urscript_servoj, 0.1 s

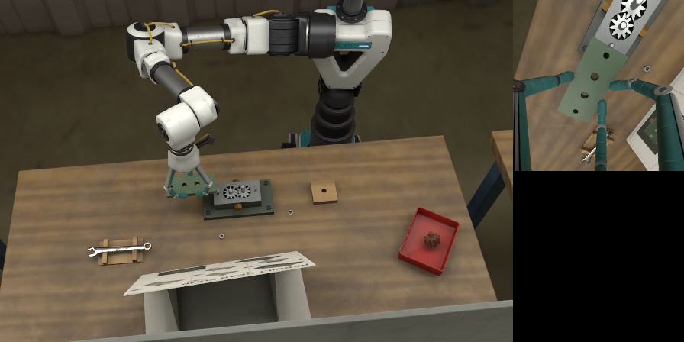R joints 135 75 -109 113 105 -102 30, 509 -438 111, 0 -1 -100, 99 14 0, 50, tips 0 -49 199, 19 15 197, -15 16 197. Torso joints 246. Base. Camera 1268 -207 1423, -53 -4 -85, -4 100 -2
servoj([2.3516, 1.3005, -1.9021, 1.9636, 1.8248, -1.7810, 0.5225])
rq_move(182)
set_thumb([0.000, -0.049, 0.199])
set_index([0.019, 0.015, 0.197])
set_middle([-0.015, 0.016, 0.197])
set_torso([0.246])
set_base([0.000, 0.000, 0.0000])

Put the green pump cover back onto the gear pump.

servoj([2.3560, 1.2280, -1.8914, 2.0712, 1.8932, -1.7357, 0.6956])
rq_move(203)
set_thumb([0.000, -0.007, 0.190])
set_index([0.017, -0.011, 0.192])
set_middle([-0.013, -0.014, 0.191])
set_base([0.000, 0.000, -0.0001])
